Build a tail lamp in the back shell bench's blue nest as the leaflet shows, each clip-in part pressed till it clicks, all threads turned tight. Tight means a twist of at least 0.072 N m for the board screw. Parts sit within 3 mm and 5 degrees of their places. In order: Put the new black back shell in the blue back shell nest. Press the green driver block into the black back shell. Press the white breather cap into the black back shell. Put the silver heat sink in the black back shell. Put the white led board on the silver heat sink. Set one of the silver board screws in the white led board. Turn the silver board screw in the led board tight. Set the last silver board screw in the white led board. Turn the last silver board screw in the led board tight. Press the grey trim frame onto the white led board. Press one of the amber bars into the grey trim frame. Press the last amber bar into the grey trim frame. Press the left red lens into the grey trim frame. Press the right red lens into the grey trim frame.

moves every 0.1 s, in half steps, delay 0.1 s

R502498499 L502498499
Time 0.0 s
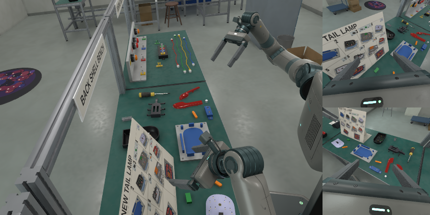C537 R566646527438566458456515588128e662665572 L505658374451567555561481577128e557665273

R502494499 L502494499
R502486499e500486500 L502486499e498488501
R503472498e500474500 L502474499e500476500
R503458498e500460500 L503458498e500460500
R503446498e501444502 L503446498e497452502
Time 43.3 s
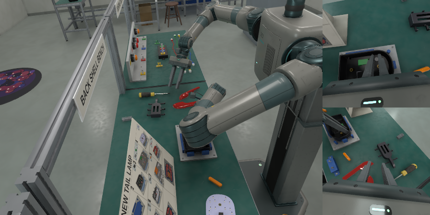C537 R502687542466581452418500558040e578610637 L514709467447585498496500600015e519634391

hold
L502496499
hold
hold
hold
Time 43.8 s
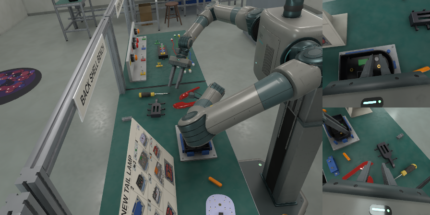C537 R502687542466581452418500558040e578610638 L514709467449586497495500600022e518633391

hold
R457500477503488498511e438498475 L502462496
R412500454508474497521e386502448 L501428487501502502500
R379498439509462496500e351506424 L497412461501508502500
R371500434511460495511e353512412 L492422430501514502500
R374500435512460496500 L492436401501520502500
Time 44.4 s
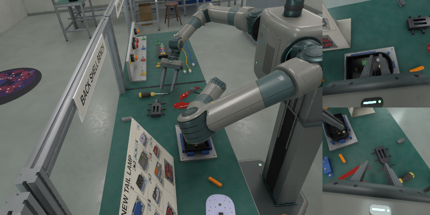C537 R489688537474583451412500547061e562611631 L514699465448585499497500600022e518626388

R376504435510460498500 L493446383501522502509e561424340
R378510437512460499500 L494458373501524502500e588426326
R377518440510462500500 L491466372501524502514e611434327
R383526445511464502500 L492478376501524502500e628446337
R390532450511466502500 L491484382501522502500e636454356
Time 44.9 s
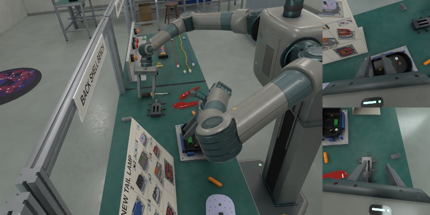C537 R460690523493587452401501517072e532614606 L511688439448585508514499599040e532610353

R404530457511470502500 L495490399501520502500e630468382
R424526465508476501500 L496494417501516502500e610478413
R438522475507482503500 L498500431500512503500e588484438
R445522480507484503500 L496502439500510503500
R450520484507484503500 L496502435501512502500
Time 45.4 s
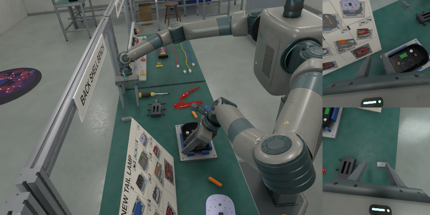C537 R439696513503590456400501494072e515619576 L509686417448584517529499596040e558603327

R464520486506488501500 L494504411501516502500
R483520493 L493506400501518502500
R496514498 L497502426501514502500
Le541504486
R502502506501500502500 L500498497
